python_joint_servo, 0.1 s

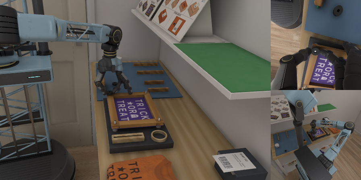R joints -6 70 87 120 -74 78 33, 306 488 87, 0 -1 -100, -2 100 -1, 23, tips 0 -26 175, 30 95 176, 0 20 177, -30 95 176. Torso joints 467. Base. Camera 1329 225 621, -83 32 -45, 34 94 4
arm.servo_j([-0.105, 1.222, 1.510, 2.100, -1.292, 1.357, 0.576])
arm.gripper.move(0.023)
arm.move_thumb(0.000, -0.026, 0.175)
arm.move_index(0.030, 0.095, 0.176)
arm.move_middle(0.000, 0.020, 0.177)
arm.move_ring(-0.030, 0.095, 0.176)
torso.move(0.467)
base.move(0.000, 0.000, 0.000)

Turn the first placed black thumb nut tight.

arm.servo_j([-0.103, 1.181, 1.486, 2.104, -1.273, 1.308, 0.931])
arm.gripper.move(0.008)
arm.move_thumb(0.000, -0.014, 0.172)
arm.move_middle(0.000, 0.005, 0.172)
